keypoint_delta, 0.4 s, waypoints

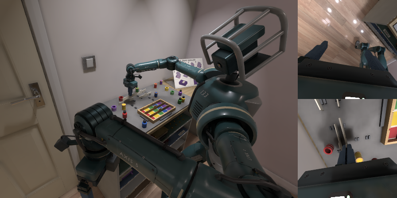R -104 551 983, 0 100 0, 74 0 -67, 2. L -95 404 228, 0 100 0, 28 0 96, 110. Base. Camera 650, 4 51 86, 100 -8 0

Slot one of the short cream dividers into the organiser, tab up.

R535478480503500494502500508 L500500500 B500500500
